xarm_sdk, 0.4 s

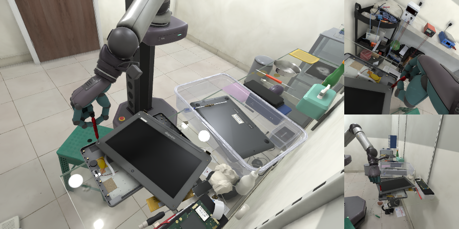R 504 -563 95, 17 -10 -98, -5 -99 9, 1, tips 18 35 106, 19 55 108, 7 45 63, -11 43 56, -22 42 51. Camera 878 -664 503, -48 53 -70, 65 75 12
arm.set_servo_cartesian([503.6, -562.7, 94.8, 174.6, -10.1, -1.7])
arm.set_gripper_position(6)
arm.move_thumb(18.5, 34.6, 106.4)
arm.move_index(18.8, 55.2, 107.8)
arm.move_middle(6.7, 45.3, 63.0)
arm.move_ring(-10.6, 43.5, 56.0)
arm.move_little(-22.1, 42.2, 51.3)

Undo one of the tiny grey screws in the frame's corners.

arm.set_servo_cartesian([504.1, -563.9, 93.8, 174.7, -10.4, 17.6])
arm.set_gripper_position(0)
arm.move_thumb(18.9, 40.3, 103.8)
arm.move_index(19.7, 50.3, 105.2)
arm.move_middle(6.7, 45.4, 62.9)
arm.move_ring(-10.8, 43.7, 55.6)
arm.move_little(-21.7, 42.2, 51.4)
